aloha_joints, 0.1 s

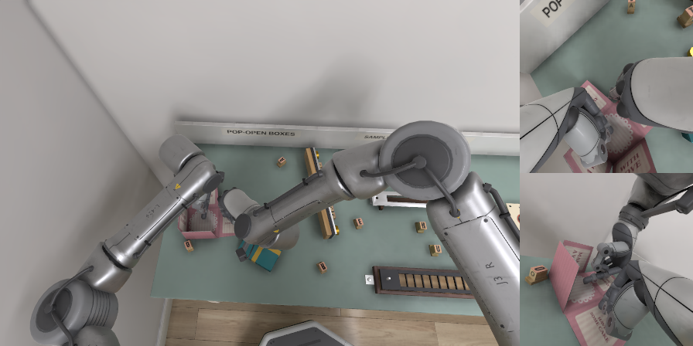R joints 110 15 -117 98 -156 44 -46, 613 146 14, 21 27 -94, 87 39 31, 0, tips 23 48 87, 20 45 131, 6 47 80, -11 44 71. L joints 61 44 -55 94 77 -100 37, 616 207 25, -63 22 -74, -70 25 67, 0, tips 22 -47 87, 19 -51 134, 7 -47 80, -11 -44 72. Torso joints 681. Base. Camera 323 110 784, 45 -10 -89, -24 -97 -1
[1.070, 0.766, -0.958, 1.634, 1.342, -1.752, 0.653, 0.00, 0.022, -0.047, 0.087, 0.019, -0.051, 0.134, 0.007, -0.047, 0.080, -0.011, -0.044, 0.072, 1.922, 0.265, -2.046, 1.708, -2.724, 0.776, -0.799, 0.00, 0.023, 0.048, 0.087, 0.020, 0.045, 0.131, 0.006, 0.047, 0.080, -0.011, 0.044, 0.071, 0.681, 0.000, 0.000, 0.000]

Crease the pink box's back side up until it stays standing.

[1.055, 0.766, -0.960, 1.637, 1.333, -1.743, 0.676, 0.00, 0.022, -0.048, 0.087, 0.019, -0.051, 0.134, 0.007, -0.047, 0.081, -0.010, -0.044, 0.072, 1.921, 0.267, -2.046, 1.709, -2.726, 0.778, -0.798, 0.00, 0.022, 0.048, 0.087, 0.019, 0.047, 0.132, 0.006, 0.047, 0.080, -0.011, 0.044, 0.071, 0.681, 0.000, 0.000, 0.000]
